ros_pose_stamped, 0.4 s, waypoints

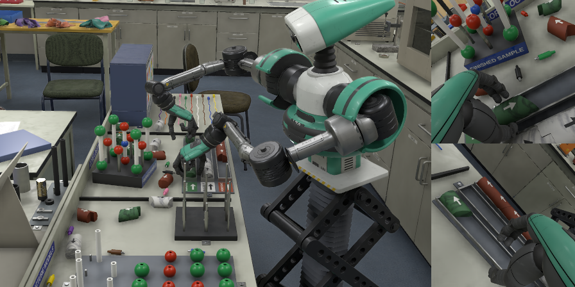R 270 -518 878, 0 -2 -100, -99 13 0, 43, tips 15 18 124, 24 76 125, 7 76 125, -10 40 66, -22 39 60. L 329 -299 832, -7 -17 -98, -92 40 0, 41, tips 16 -19 124, 24 -76 126, 6 -75 125, -10 -43 56, -22 -42 51. Base. Camera 1012 1201 1562, -43 -83 -36, -89 45 3
right_pose: {position: {x: 0.2699, y: -0.5180, z: 0.8776}, orientation: {x: 0.660, y: -0.752, z: 0.006, w: 0.004}}
right_gripper: {position: 0.0430}
right_thumb: {thumb_x: 0.0152, thumb_y: 0.0178, thumb_z: 0.1245}
right_index: {index_x: 0.0241, index_y: 0.0756, index_z: 0.1253}
right_middle: {middle_x: 0.0067, middle_y: 0.0760, middle_z: 0.1255}
right_ring: {ring_x: -0.0098, ring_y: 0.0401, ring_z: 0.0660}
right_little: {little_x: -0.0215, little_y: 0.0388, little_z: 0.0597}
left_pose: {position: {x: 0.3295, y: -0.2987, z: 0.8319}, orientation: {x: 0.545, y: -0.833, z: 0.050, w: 0.076}}
left_gripper: {position: 0.0415}
left_thumb: {thumb_x: 0.0160, thumb_y: -0.0190, thumb_z: 0.1245}
left_index: {index_x: 0.0237, index_y: -0.0757, index_z: 0.1256}
left_middle: {middle_x: 0.0061, middle_y: -0.0753, middle_z: 0.1249}
left_ring: {ring_x: -0.0101, ring_y: -0.0432, ring_z: 0.0557}
left_little: {little_x: -0.0219, little_y: -0.0420, little_z: 0.0508}
base: {forward: 0.0000, left: 0.0000, turn_left: 0.000}

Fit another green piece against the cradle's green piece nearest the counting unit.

right_pose: {position: {x: 0.3129, y: -0.4666, z: 0.8867}, orientation: {x: 0.741, y: -0.671, z: 0.007, w: 0.004}}
right_gripper: {position: 0.0509}
right_thumb: {thumb_x: 0.0152, thumb_y: 0.0141, thumb_z: 0.1245}
right_index: {index_x: 0.0241, index_y: 0.0801, index_z: 0.1253}
right_middle: {middle_x: 0.0067, middle_y: 0.0797, middle_z: 0.1255}
right_ring: {ring_x: -0.0099, ring_y: 0.0402, ring_z: 0.0656}
right_little: {little_x: -0.0213, little_y: 0.0387, little_z: 0.0598}
left_pose: {position: {x: 0.3428, y: -0.2900, z: 0.8667}, orientation: {x: 0.539, y: -0.838, z: 0.044, w: 0.076}}
left_gripper: {position: 0.0428}
left_thumb: {thumb_x: 0.0149, thumb_y: -0.0179, thumb_z: 0.1245}
left_index: {index_x: 0.0236, index_y: -0.0752, index_z: 0.1256}
left_middle: {middle_x: 0.0066, middle_y: -0.0756, middle_z: 0.1252}
left_ring: {ring_x: -0.0100, ring_y: -0.0408, ring_z: 0.0631}
left_little: {little_x: -0.0221, little_y: -0.0402, little_z: 0.0564}
base: {forward: 0.0000, left: -0.0001, turn_left: 0.000}
